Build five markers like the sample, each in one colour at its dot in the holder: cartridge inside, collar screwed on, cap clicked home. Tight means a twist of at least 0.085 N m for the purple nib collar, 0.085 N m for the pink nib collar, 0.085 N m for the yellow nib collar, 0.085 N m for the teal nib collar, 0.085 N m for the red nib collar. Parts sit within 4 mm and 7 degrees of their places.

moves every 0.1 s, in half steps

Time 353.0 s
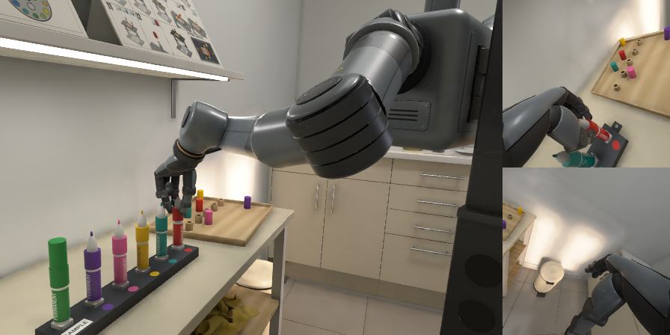C511 R613525575500600500430500572096t517487622i529606623m506607625r482607621e685436501 L463565442499600499563500422016t517469623i525436624m506437624r487460561e524511346

L500500500500590498500
L500502498502584498500r500499497
L498502498502584498500e449444521
L498500498500586498500
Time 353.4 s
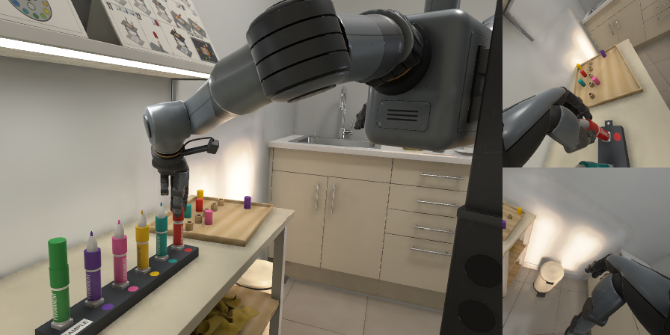C511 R613525575500600500430500572096t517487622i529606623m506607625r482607621e685436501 L462565442498600499503499400016t517469623i525436624m506437624r487459558e512492347

L500500500500594498500r500499499
L500500500500602498500
L500500500500606498500
L500500500500604498500
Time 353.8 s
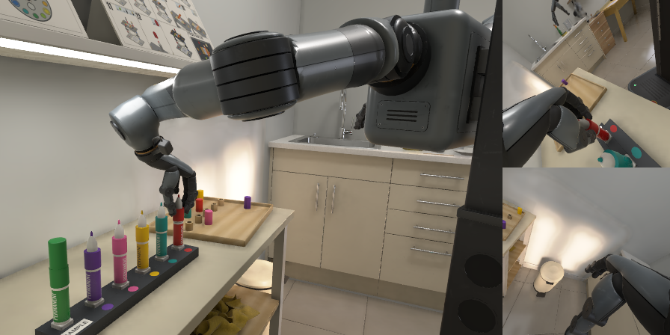C511 R613525575500600500430500572096t517487622i529606623m506607625r482607621e685437501 L462565442498600500433499425016t517469623i525436624m506437624r487458557e501498358

L500500500500592498500
L500500500498574498500
L502500500498544498500
hold
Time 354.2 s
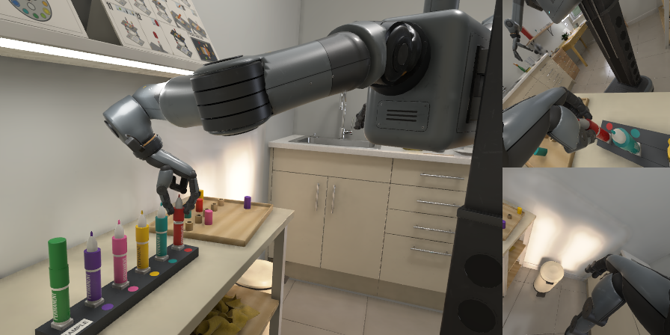C511 R613525575500600500430500572096t517487622i529606623m506607625r482607621e685437501 L462565442499600500408500461016t517469623i525436624m506437624r487458557e494504369

L500500498500502500500
hold
hold
L500498500t500489497i500505499m500506498r500499500
L500498500500496500500t500496499i500502499m500502499r500499500
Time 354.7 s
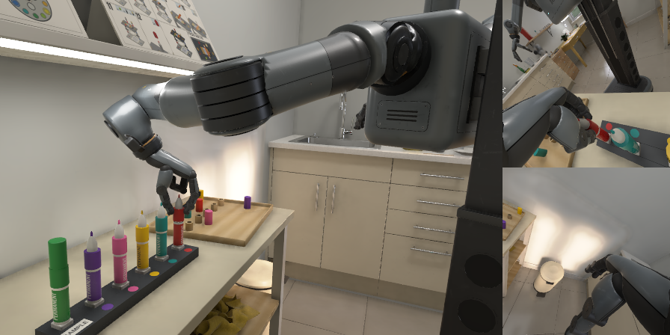C511 R613525575500600500430500572096t517487622i529606623m506607625r482607621e685437501 L462565442499600501408500461016t517469623i525435624m506437624r487458557e494504369

L502498500500468500500t500501500i500499500m500499500r500501500
L502498500498436500500t500501500m500499500r500501500
L502498498500414500500t500502500i500498500m500498500
L500498498500400502500t500502500i500497500m500498500
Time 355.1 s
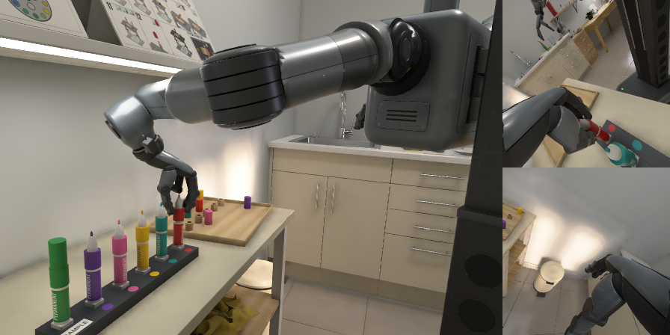C511 R613525575500600500430500572096t517487622i529606623m506607625r482607621e685437501 L462565442499600500425499434020t517471623i525434624m506435624r487458557e499500361

L500500500500394502500i500497500m500498500
L500500502500396502500t500502500m500497500r500500502
L500500502502408502500i500500501r500501503
L502500502502418502500t500502500m500498500r500501505
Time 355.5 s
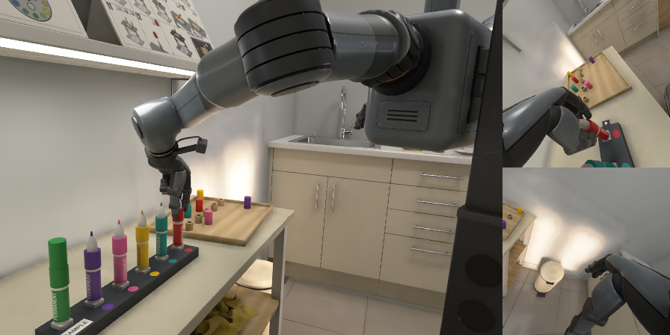C511 R613525575500600500430500572096t517487622i529606623m506607625r482607621e685437501 L462565442499600499500499400026t517474623i526431624m506432624r487459559e509490349

L502500502502422500500i500500501r500501505
L502498504502424500500t500502500i500499499r500501505e539546480
L500498502502424502500i500499499r500500504
L500498502500416504500t500501501r500500503
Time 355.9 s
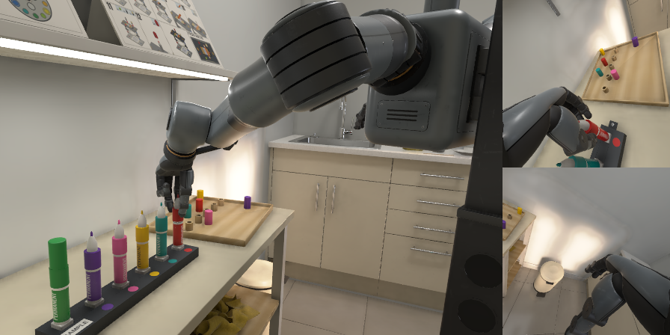C511 R613525575500600500430500572096t517487622i529606623m506607625r482607621e685436501 L463565442500600499555499416028t517475623i526431624m506431624r487460565e517497344

L500500502500402502500
L498500502500396502500
L498498502500394502500
L498498504500402502500
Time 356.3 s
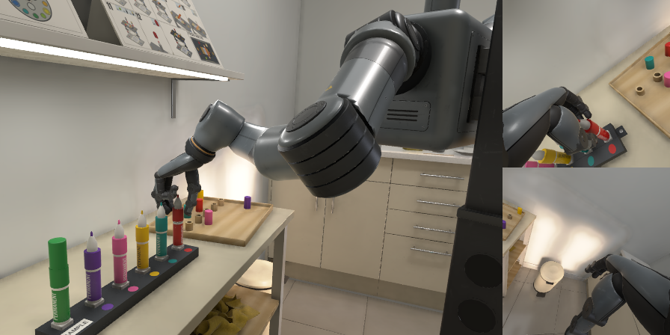C511 R613525575500600500430500572096t517487622i529606623m506607625r482607621e684436501 L463565442500600500597500477029t517476624i526430624m506431624r487460566e522520352

L498500502498416502500e475568571
L500500500498442502500
L502498500498472500500
hold
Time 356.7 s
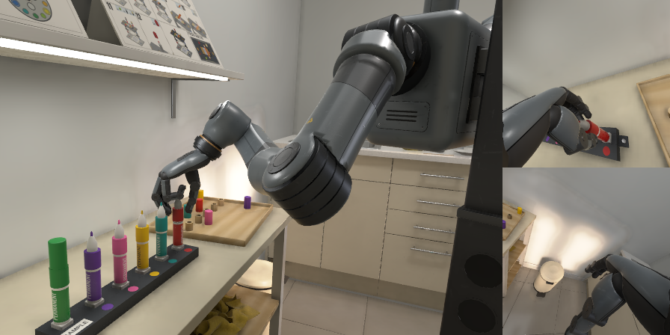C511 R613525575500600500430500572096t517487622i529606623m506607625r482607621e685437501 L462564442500600500598500521029t517476624i526430624m506431624r487460566e519530363

L500500500
hold
Le508510506
Le527532518
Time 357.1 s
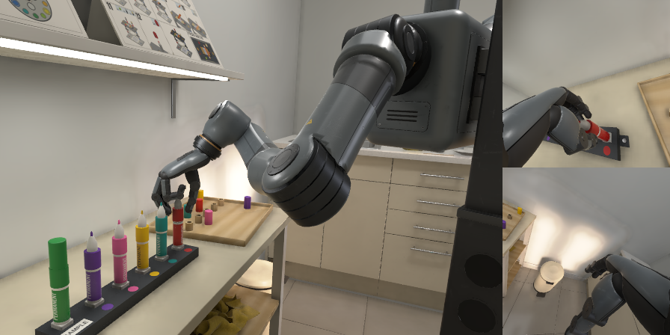C511 R613525575500600500430500572096t517487622i529606623m506607625r482607621e685437501 L462564442500600500598500521029t517476624i526430624m506431624r487460566e519531364

Le540546529
Le546550535
Le546546539
L500500502e545542541
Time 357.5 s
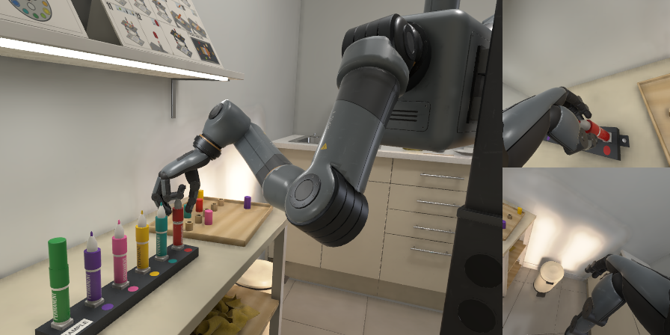C511 R613525575500600500430500572096t517487622i529606623m506607625r482607621e685436501 L462564442500600500598500522029t517476624i526430624m506431624r487460566e529542371

Le545540545
Le536530536
hold
hold
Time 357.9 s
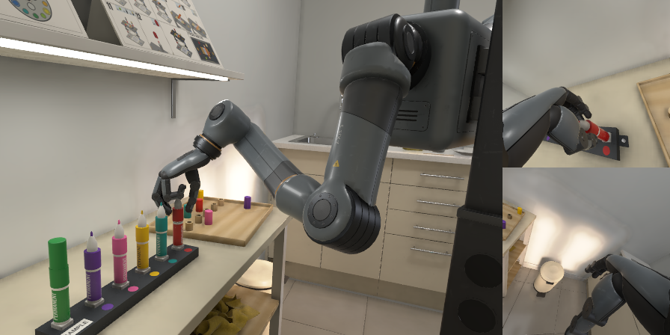C511 R613525575500600500430500572096t517487622i529606623m506607625r482607621e684436501 L462564442500600500598500522029t517476624i526430624m506431624r487460566e536547378

hold
L500502498t500496499i500501500m500502500
L500504498500500502500t500494499i500504500m500504500
L500502500t500495500m500504500
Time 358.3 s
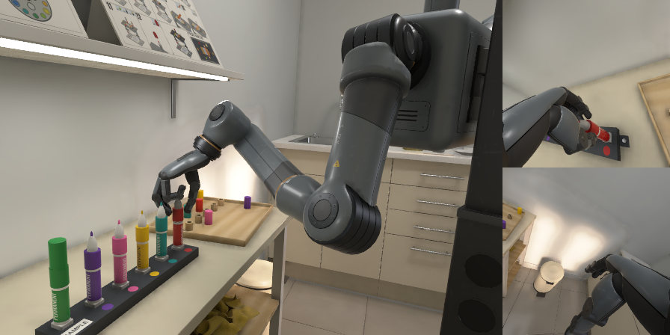C511 R613525575500600500430500572096t517487622i529606623m506607625r482607621e685436501 L462565442499600499598501522024t517473623i525432624m506433624r487460566e536547378

Lt500497500i500504500m500505500
Lt500502500i500504500
L500500500500506500500t500500499i500499500m500499500
L500500500500532500500t501492498i500501499m500501499r500500499
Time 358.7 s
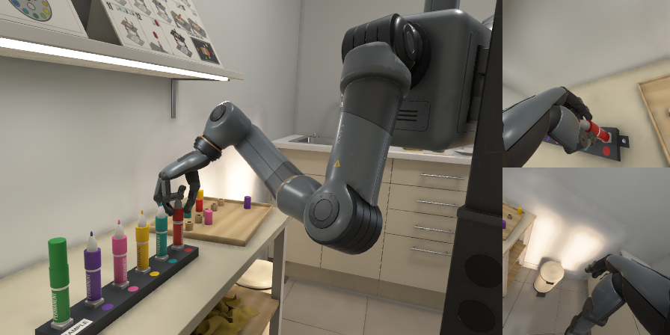C511 R613525575500600500430500572096t517487622i529606623m506607625r482607621e685436501 L462565442499600500598501521020t517473624i525435624m506437625r487460566e536547377

L500500498500562500500t501484496i500504499m500504498r500500497
L502500498500586500500t501482495i499508498m500509497
L502500498500602500500t501486496i499509498r500500497
L502500498500606498500t501486496r500500497
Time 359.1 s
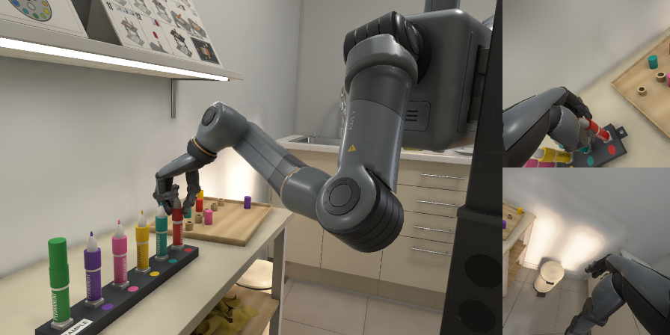C511 R613525575500600500430500572096t517487622i529606623m506607625r482607621e685436501 L463565442499600499592501461016t517468623i525435624m506436624r487460563e537538362

L500500500502608498500r500500497
L500500500502608498500m500508497r500500497
L500500498502606500500r500500497
L498500498502604498500e430438492
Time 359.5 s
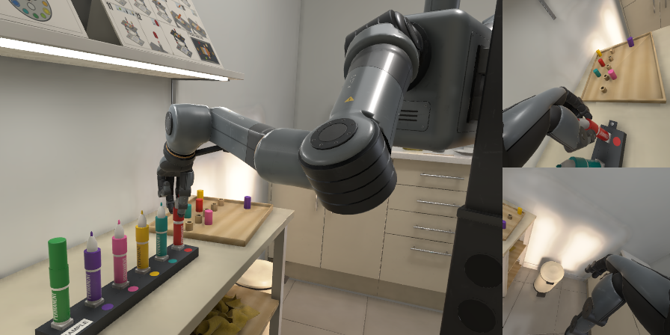C511 R613525575500600500430500572096t517487622i529606623m506607625r482607621e685436501 L463565442498600499536500407016t517469623i525435624m506437624r487460559e526520350

L498500500500606498500
L500500500500608498500r500499499
L500500500500608498500
L498500500500608498500
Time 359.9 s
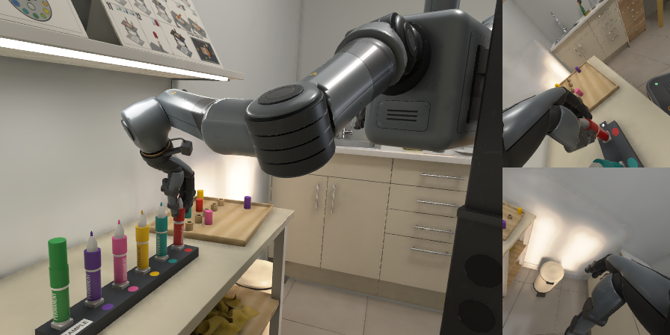C511 R613525575500600500430500572096t517487622i529606623m506607625r482607621e685437501 L463565442498600499467499405016t517469623i525435624m506437624r487459558e510513356

L498500498500604498500r500499499
L500500498500592498500
R500500500 L500500500500574498500
L500500500498542498500
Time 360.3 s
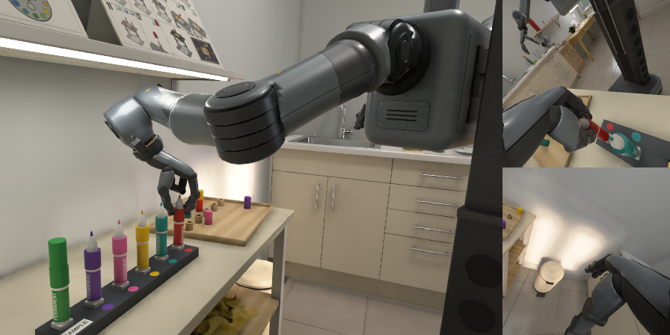C511 R613525575500600500430500572096t517487622i529606623m506607625r482607621e685436501 L462565442499600501410499456016t517469623i525435624m506437624r487458557e498512369

hold
L500500498500502500500
hold
hold
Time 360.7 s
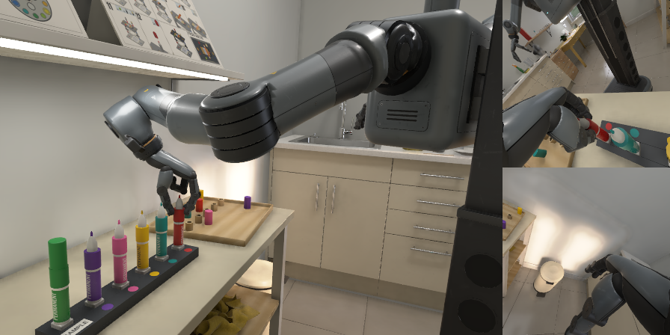C511 R613525575500600500430500572096t517487622i529606623m506607625r482607621e685436501 L462565442499600501408499462016t517469623i525435624m506437624r487458557e497512370

L500498500t500489497i500506499m500506498r500499500
L500496500500494500500t500496499i500502499m500502499r500499500
L500498500500468500500t500501500i500499500m500499500r500501500
L502498500500438500500t500501500m500499500r500501500
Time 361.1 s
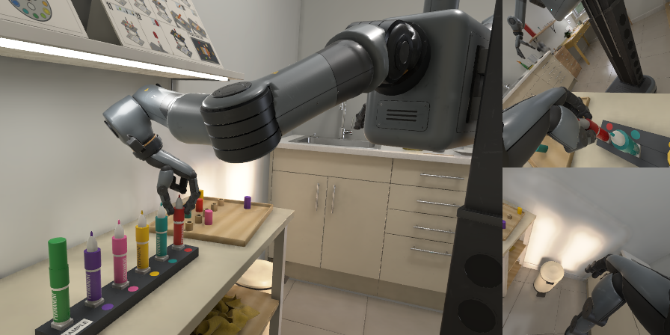C511 R613525575500600500430500572096t517487622i529606623m506607625r482607621e685437501 L462565442499600500412499452018t517470623i525434624m506436624r486457557e498512368

L502500500500414502500t500501500i500498500m500498500
L500500500500400502500t500502500i500498500m500498500
L500498500500394500500t501503500i500497500m500497500e574506437
L502498500502394500500m500497500r500500501
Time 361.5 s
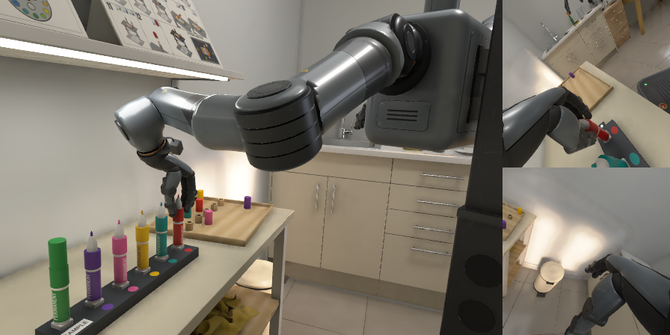C511 R613525575500600500430500572096t517487622i529606623m506607625r482607621e684436501 L462565442499600499465499407023t517473623i525432624m506433624r487458557e511513355

L502500502502392502500t500502500i500499500r500501504
L500500502500392502500t499502500r500502506e572524469
L500498502502396502500m500499500r500502506
L500500504502394502500r500500505e565570514
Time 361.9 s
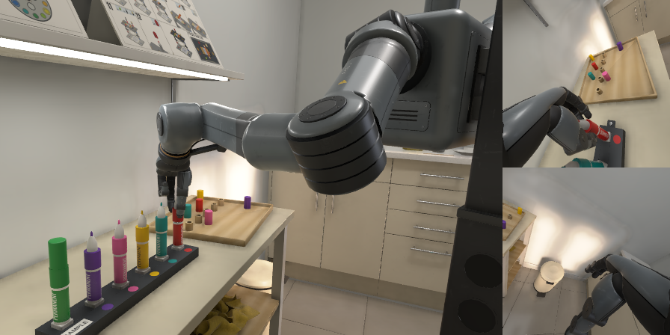C511 R613525575500600500430500572096t517487622i529606623m506607625r482607621e684436501 L463565442499600499533499406027t517475623i526431624m506431624r487460562e526518349

L500500504500394502500r500500504
L500498504500394502500
L500498502500392502500t500501500r500500501
L500498502500396502500
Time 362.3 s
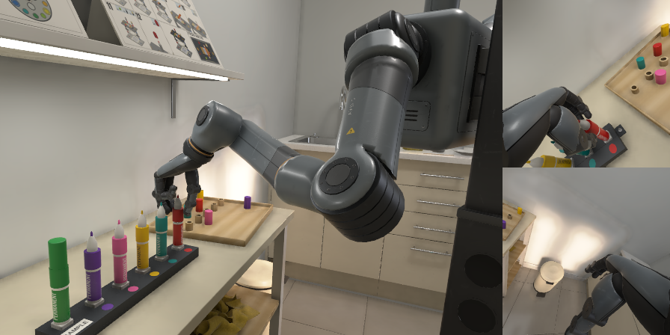C511 R613525575500600500430500572096t517487622i529606623m506607625r482607621e684436501 L462565442500600500595500468028t517476623i526431624m506431625r487460566e534535360

L500500502498408502500
L500500502498426502500
L500500502498458502500
L500500502498486500500
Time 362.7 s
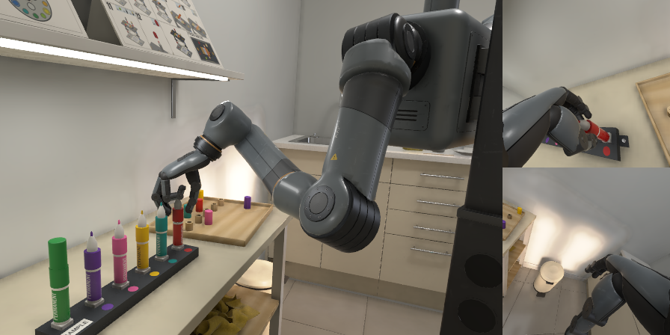C511 R613525575500600500430500572096t517487622i529606623m506607625r482607621e684436501 L462565442499600500598501521029t517476623i526431624m506431625r487460566e534545374

hold
hold
L500502500t500498500i500502500m500503500
Lt500496500i500504500m500505500
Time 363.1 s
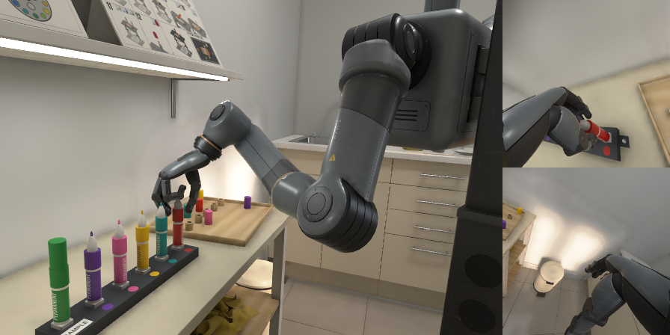C511 R613525575500600500430500572096t517487622i529606623m506607625r482607621e684436501 L462565442499600500598501522029t517476623i526431624m506431625r487460566e533545375

L500502500t500496500i500504500m500505500
Lt500496500i500504500m500504500
Lt500497500i500504500m500503500
L500500500500504498500t500498500i500501500m500501500
